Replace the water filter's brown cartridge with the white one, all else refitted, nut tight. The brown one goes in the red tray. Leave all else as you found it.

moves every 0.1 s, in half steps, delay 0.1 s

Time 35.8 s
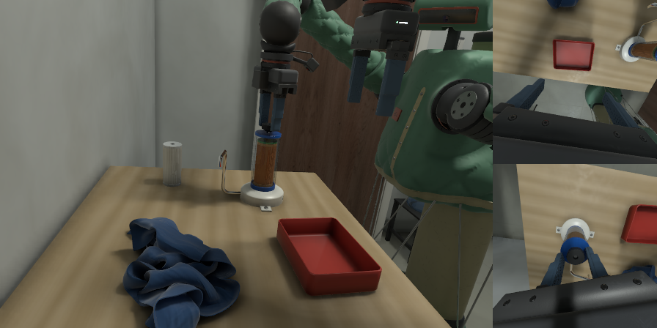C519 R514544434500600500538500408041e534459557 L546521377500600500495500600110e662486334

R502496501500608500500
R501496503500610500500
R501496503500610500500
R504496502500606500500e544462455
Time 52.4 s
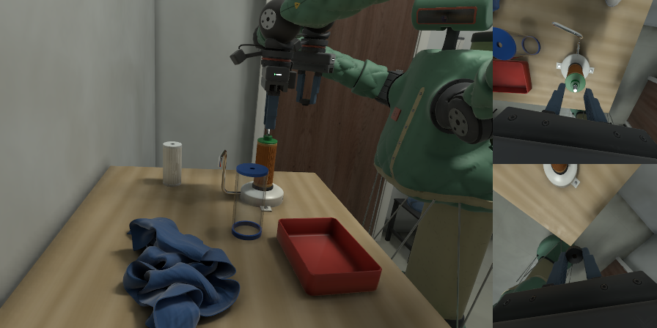C519 R541534478499600500414499551028e519489601 L514546434500600500496500600036e610446364

L502528501
L503512503
L503502503
hold
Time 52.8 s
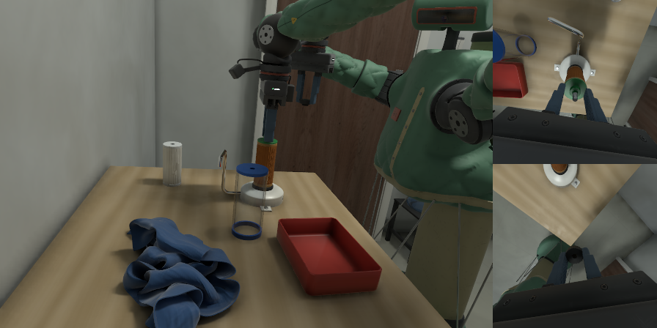C519 R541534478499600500414499551028e519489601 L514550434500600500496500600036e608447363

L502496501500500500464
hold
hold
hold
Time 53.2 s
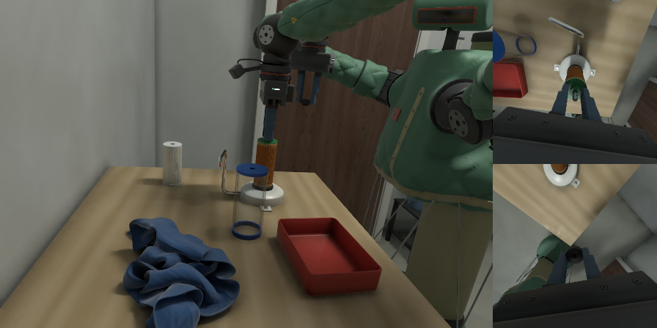C519 R541534478499600500414499551028e519489601 L514550434500600500496500600019e608448363

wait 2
L504486502
L504472502
L501450503
L504436502
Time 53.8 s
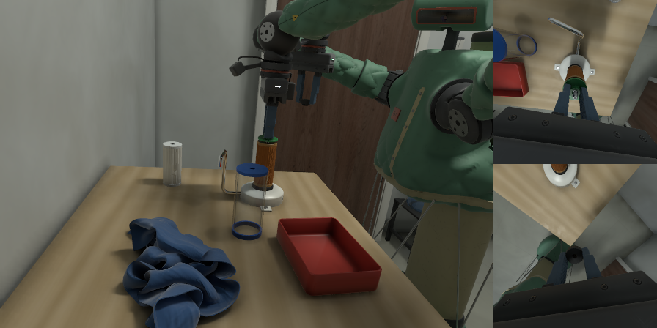C519 R540534478499600500414499551028e519489601 L514548434500600500496500600019e609447363

L514434497
L530448491
L558464480
L581480471
